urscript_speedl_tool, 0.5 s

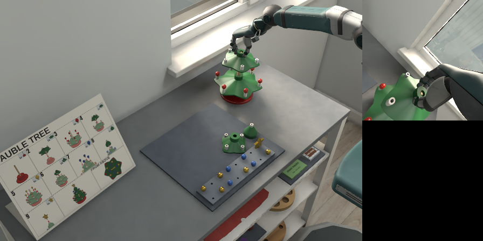R 235 975 1436, 1 100 2, -72 -1 69, 24, tips 15 26 124, 24 63 125, 6 68 126. Camera 1195, 0 68 73, 100 0 0

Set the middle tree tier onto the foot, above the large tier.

speedl(in_tool([0.004, -0.002, 0.114, 0.00, 0.00, 0.00]), a=5)
rq_move(230)
set_thumb([0.000, 0.000, 0.000])
set_index([0.000, 0.000, 0.000])
set_middle([0.000, 0.000, 0.000])
